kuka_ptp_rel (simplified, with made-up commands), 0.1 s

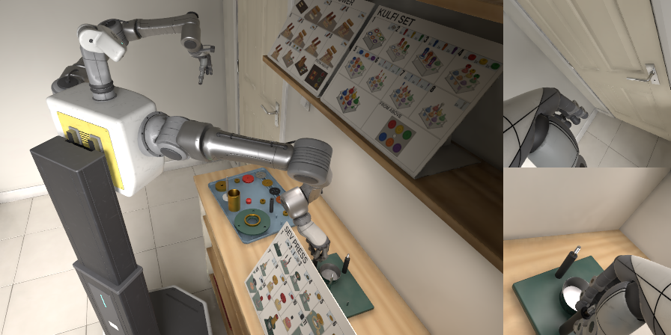R joints 30 94 -81 105 -132 67 -30, 283 -646 88, 1 -3 -100, -28 -96 3, 9, tips 16 36 134, 26 62 136, 7 61 136, -11 47 60. L joints 97 47 -71 91 -112 93 -97, 661 82 488, 0 0 -100, -94 -35 0, 104, tips 9 10 133, 25 -112 135, 6 -113 135, -11 -113 131. Torso joints 922. Base. Camera -555 -843 1083, 70 39 -59, 49 -87 1

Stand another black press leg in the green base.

R: GRIP(10.0)
R: SET_thumb({thumb_x 0.0, thumb_y -1.1, thumb_z -1.0})
R: SET_index({index_x 0.1, index_y 1.3, index_z -0.8})
R: SET_middle({middle_x 0.0, middle_y 2.2, middle_z 0.1})
